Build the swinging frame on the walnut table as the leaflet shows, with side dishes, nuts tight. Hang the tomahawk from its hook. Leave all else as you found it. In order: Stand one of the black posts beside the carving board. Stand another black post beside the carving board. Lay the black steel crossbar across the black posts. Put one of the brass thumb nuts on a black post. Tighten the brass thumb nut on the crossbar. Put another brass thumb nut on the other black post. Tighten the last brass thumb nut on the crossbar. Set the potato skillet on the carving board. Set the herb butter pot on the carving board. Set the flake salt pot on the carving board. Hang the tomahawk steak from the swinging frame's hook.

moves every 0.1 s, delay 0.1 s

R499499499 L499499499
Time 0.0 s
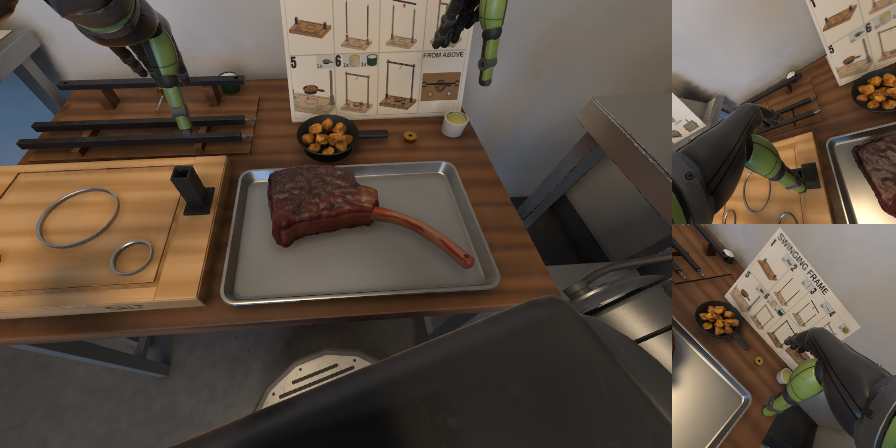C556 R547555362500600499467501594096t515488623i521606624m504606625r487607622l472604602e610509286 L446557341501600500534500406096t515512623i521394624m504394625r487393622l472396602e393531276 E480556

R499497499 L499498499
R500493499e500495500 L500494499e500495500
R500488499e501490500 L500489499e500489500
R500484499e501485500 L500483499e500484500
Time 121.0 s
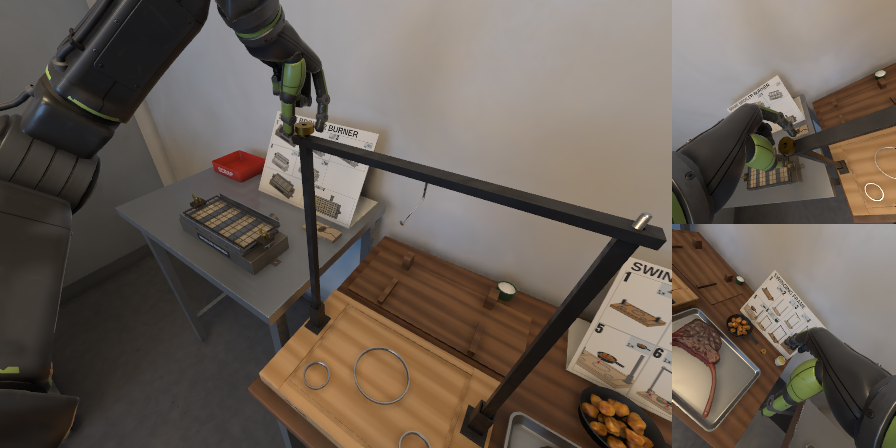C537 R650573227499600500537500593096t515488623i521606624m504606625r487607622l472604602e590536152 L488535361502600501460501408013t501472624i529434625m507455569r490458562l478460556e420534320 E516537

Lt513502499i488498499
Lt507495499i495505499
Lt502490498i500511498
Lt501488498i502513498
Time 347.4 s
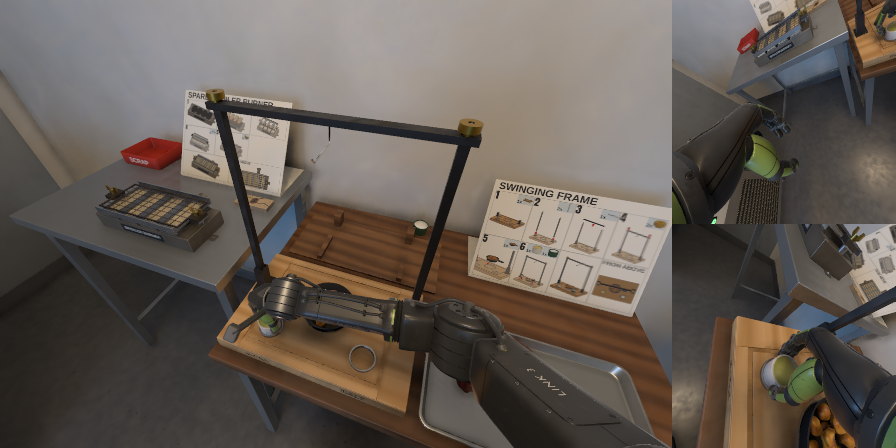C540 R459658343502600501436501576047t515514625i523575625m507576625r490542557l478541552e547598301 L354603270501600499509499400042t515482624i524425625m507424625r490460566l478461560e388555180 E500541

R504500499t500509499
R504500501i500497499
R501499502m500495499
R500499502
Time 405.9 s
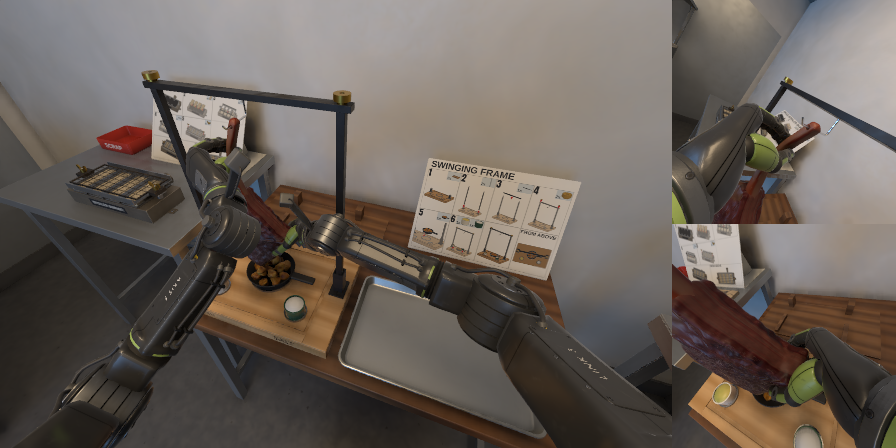C541 R466627377430571507521512597049t514513624i524577626m506576626r490543556l478542551e558589305 L447563381518510598592533480010t513467624i522442626m506441625r490457556l478459551e420612283 E500541

Rt500496500i500505500m500505500 Lt501504500i499495500m500495500
R502500499t501485499i500518499m500518499r500499504l500498504 L502502499t502516500i500482500m500483500r500502503l500501504
Rt501483499i500520499m500521499l500499503 L501502500i502484500m500485500r500501503l500501503
Rt501487500m500515500r500498507l501498506 Lt501510500i502490500m500490500r500502506l501502506
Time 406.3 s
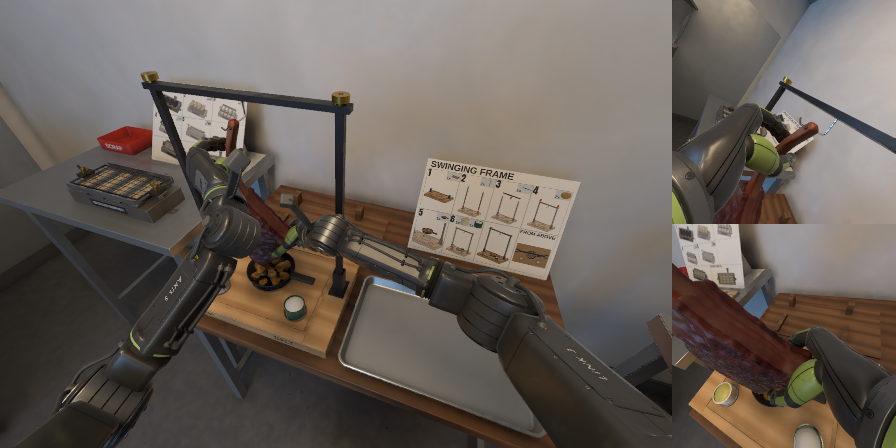C541 R466628378429571507521512597084t515497624i524596625m506596625r490542559l478541554e557589305 L447564381518510598592533479041t514481624i522425626m506425625r490458559l478460554e420612284 E500541

Rt500495500i500505500r500499504l501500503 Li502498500r500501503l501500503
Rl500500503 Ll500500503
Rr500500502l500500502 Lr500500502l500500502
Rr500500502
Rr500500503 L501499498r500500502
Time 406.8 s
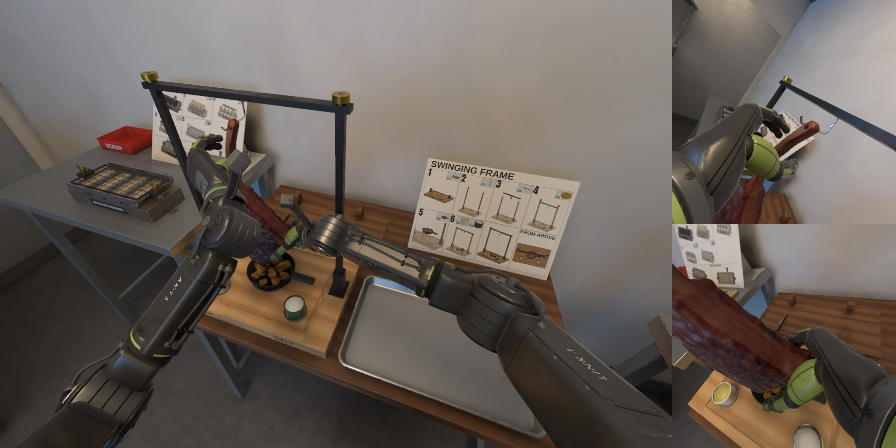C541 R466628378429571507521512597089t515495624i524598625m506599626r490540564l478540558e557589305 L447564381518510598592533479043t515482624i523424626m506425625r490459563l478460558e420612284 E500541

Rr500500503l500500501 L502499497t500499500r500500502l501500501
Rr500500503 Lr500500502
hold
Rl501499501 Lr500501501l500500501
hold
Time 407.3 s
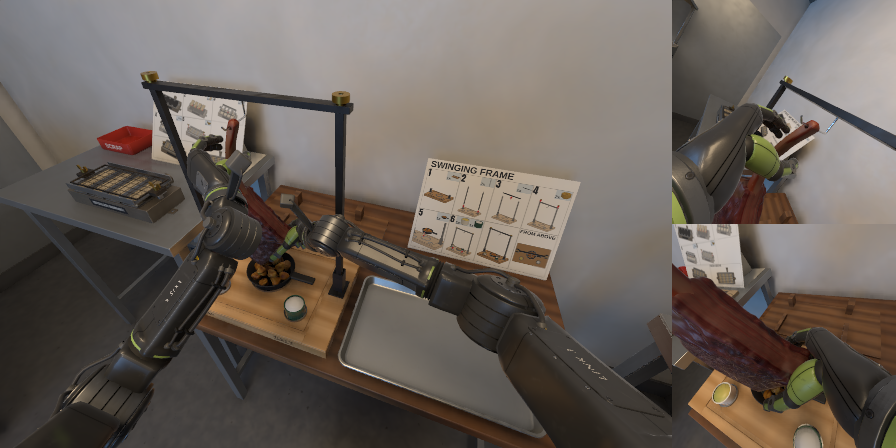C541 R466628378429571507521512597089t515495624i524598625m506599626r490540567l479539559e557589305 L447564381518510598592533479042t515482624i523425626m506425625r490460566l479461559e420612284 E500541

R500495499 L501498498
R500487499 L500498494
R500476499 L499498490
R499463500r499499499 L499498487
R499457499 L498497484
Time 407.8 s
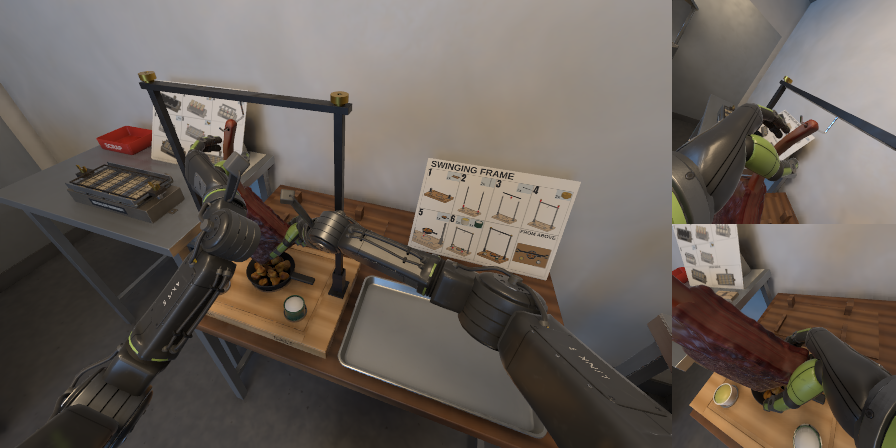C541 R466621378429570507521512597089t515495624i524598625m506599626r490541568l479539560e558586306 L447564378518511598592533479042t515482624i523425626m506425625r490460566l478461560e419613282 E500541

R501459500r500500499e501478508 L497497482e493501494
R501459500e501477508 L496497482e490501493
R501459500e500477507 L494497482500501500500
R501466491r500500499 L489497484500502500500
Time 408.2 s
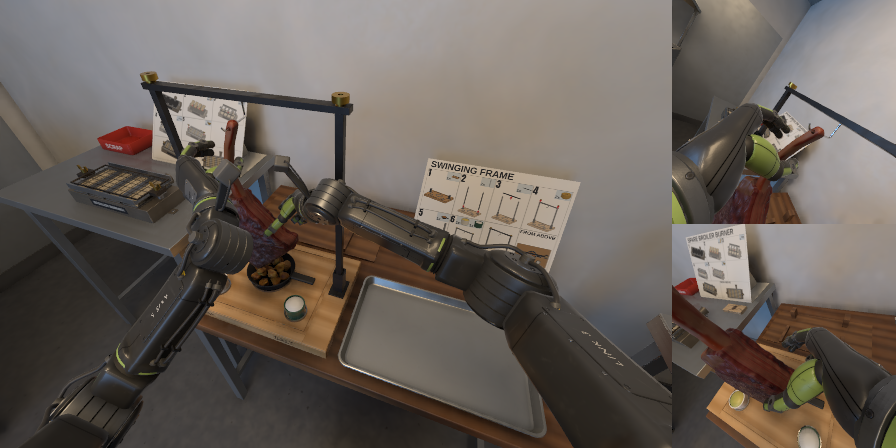C541 R466604379430571507521512597089t515495624i524598625m506599626r490540567l479539560e559577310 L445563372518510598592533479042t515482624i523425626m506425625r490460566l478461560e415614278 E500541

R502478475 L484496487500504500500
R502491463 L480498490500505500500
R502497459 L479497492500505500500
R503500458e514507496 L480497493500505500500
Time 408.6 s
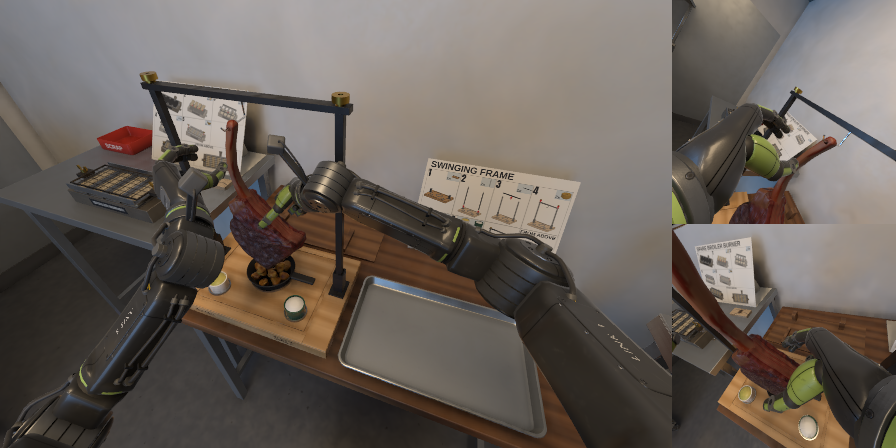C541 R466596368430571507522512597089t515495624i524598625m506599626r490540566l479539560e564577309 L438562367524511596591532474042t515482624i523425626m506425625r490460566l478461560e406613272 E500541

R504501458e514507496 L480498494500505500500
R508503459e514508495 L480498493500505500500e472489481
R513505461500500500500e518510493 L480498493500505500500e472487480
R517507462e520510492 L480497493500505500500
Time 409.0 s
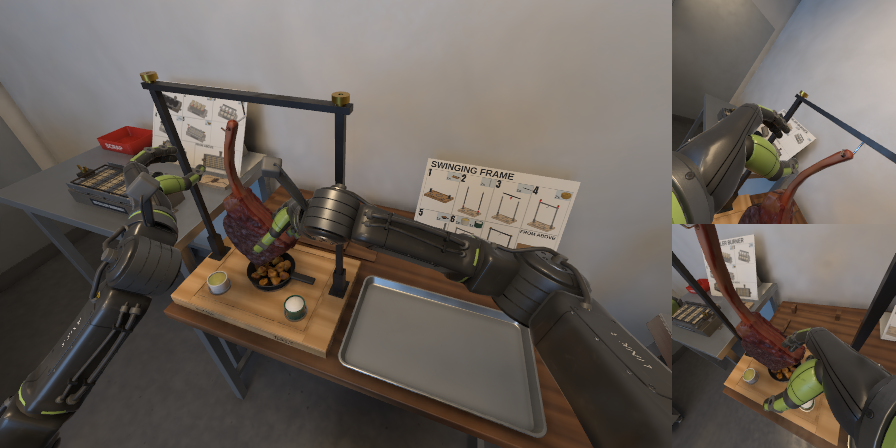C541 R469597349429570508522511597089t515495624i524598625m506599626r490540566l479539560e571580307 L428562364532510594588532466042t515482624i523425626m506425625r490460566l478461560e394609263 E500541

R519509462e521510491 L480497493500505500500
R517507470 L484497494500505500500
R509504484 L492498496
R503501495
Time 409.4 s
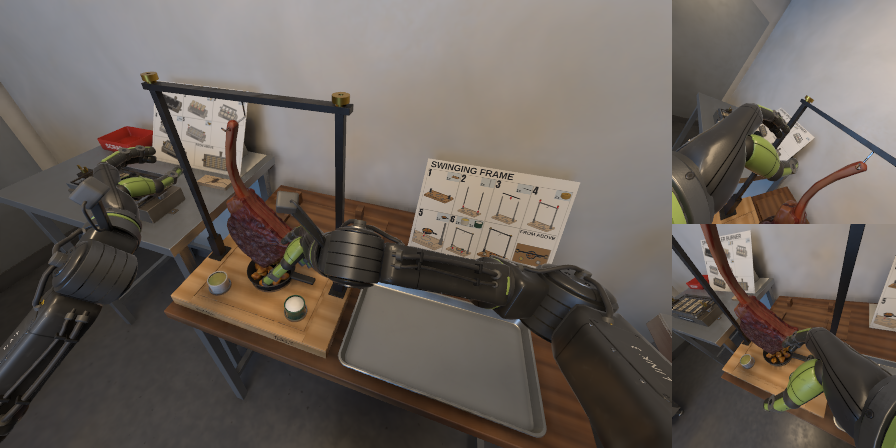C541 R475600338429570508522511597089t515495624i524598625m506599626r490540566l479539560e577584304 L422561362538510592586532461042t515482624i523425626m506425625r490460566l478461560e386604256 E500541

hold
hold
hold
hold
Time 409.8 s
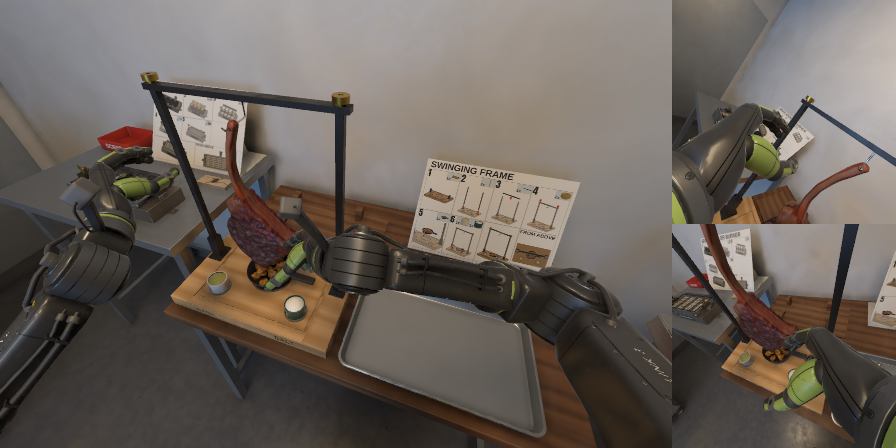C541 R475600337430571507522512597089t515495624i524598625m506599626r490540566l479539560e577584304 L421561362538511592586532461042t515482624i523425626m506425625r490460566l478461560e386604256 E500541

L502498498
hold
hold
hold
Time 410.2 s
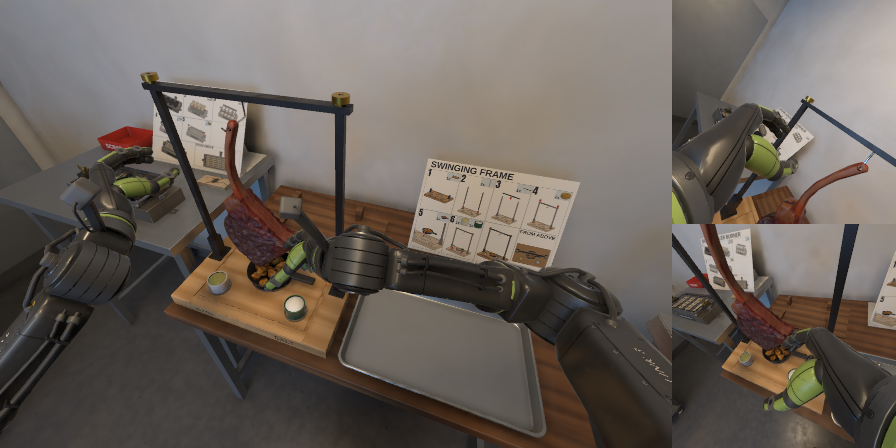C541 R475600337430571507521512597089t515495624i524598625m506599626r490540566l479539560e577584304 L422561362538510592586532461042t515482624i523425626m506425625r490460566l478461560e386604256 E500541

hold
R501499499
hold
hold
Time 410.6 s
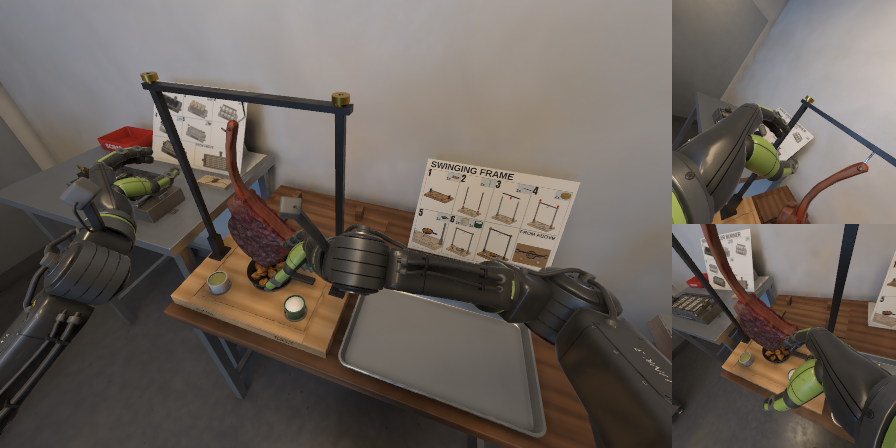C541 R475600337430571507521512597089t515495624i524598625m506599626r490540566l479539560e577584304 L422561362538510592586532461042t515482624i523425626m506425625r490460566l478461560e386604256 E500541

hold
hold
hold
hold
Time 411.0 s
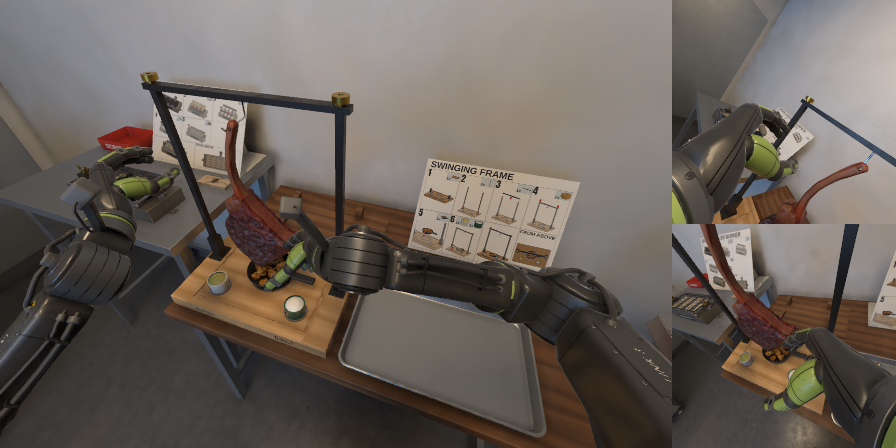C541 R475600337430571507521512597089t515495624i524598625m506599626r490540566l479539560e577584304 L422561362538510592586532461042t515482624i523425626m506425625r490460566l478461560e386604256 E500541

hold
hold
hold
hold
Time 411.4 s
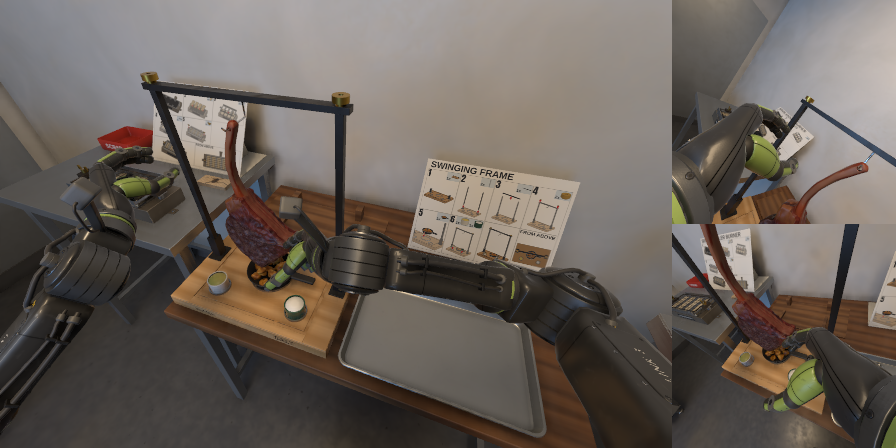C541 R475600337430571507521512597089t515495624i524598625m506599626r490540566l479539560e577584304 L422561362538510592586532461042t515482624i523425626m506425625r490460566l478461560e386604256 E500541

hold
hold
hold
hold
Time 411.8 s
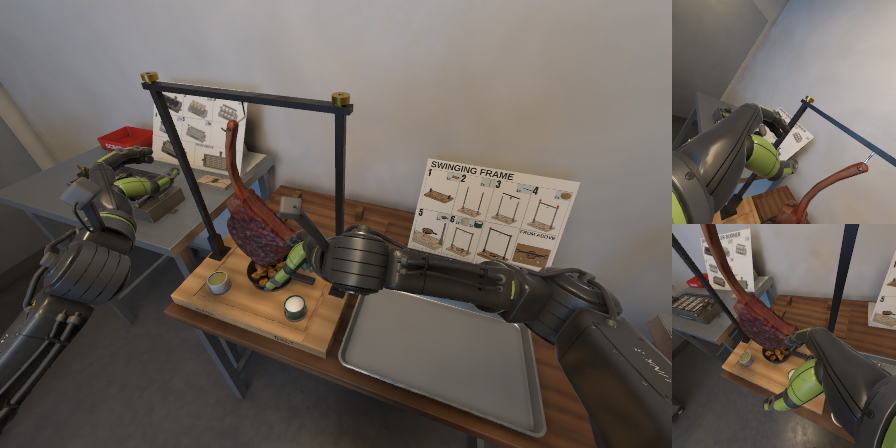C541 R475600337430571507521512597089t515495624i524598625m506599626r490540566l479539560e577584304 L422561362538510592586532461042t515482624i523425626m506425625r490460566l478461560e386604256 E500541

hold
hold
hold
hold
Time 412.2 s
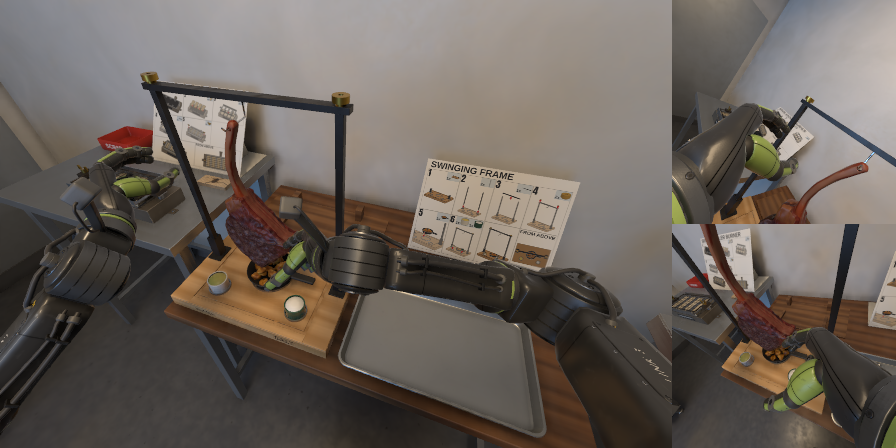C541 R475600337430571507521512597089t515495624i524598625m506599626r490540566l479539560e577584304 L422561362538510592586532461042t515482624i523425626m506425625r490460566l478461560e386604256 E500541

hold
hold
hold
hold
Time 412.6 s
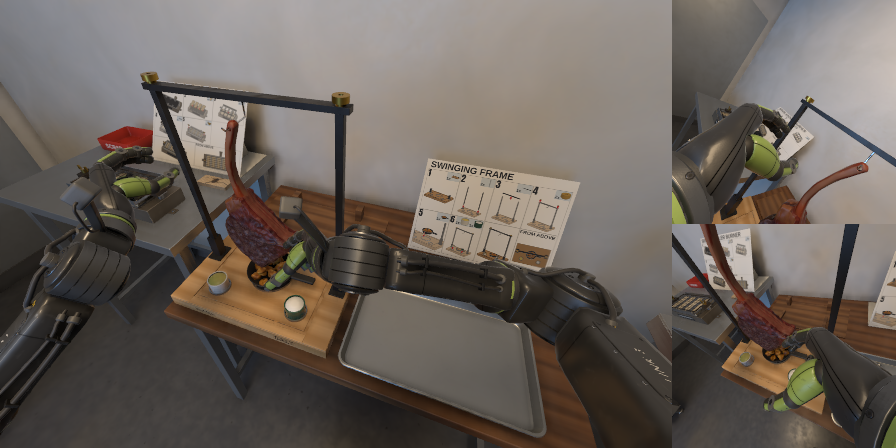C541 R475600337430571507521512597089t515495624i524598625m506599626r490540566l479539560e577584304 L422561362538510592586532461042t515482624i523425626m506425625r490460566l478461560e386604256 E500541

hold
hold
hold
hold
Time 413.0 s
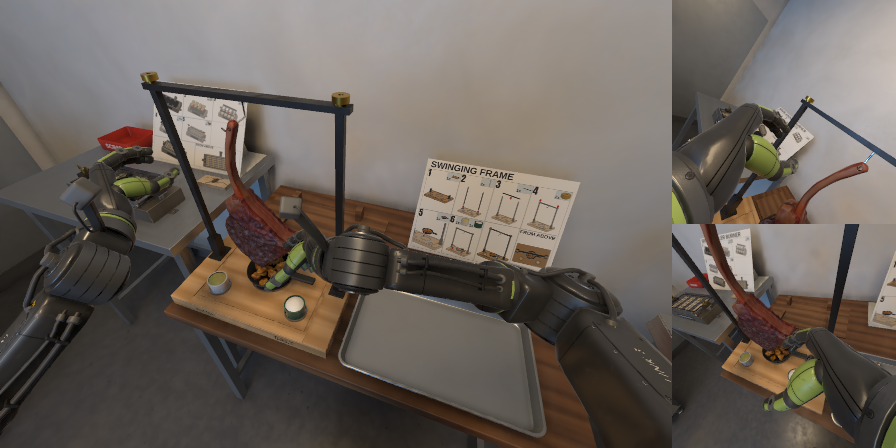C541 R475600337430571507521512597089t515495624i524598625m506599626r490540566l479539560e577584304 L422561362538510592586532461042t515482624i523425626m506425625r490460566l478461560e386604256 E500541

done
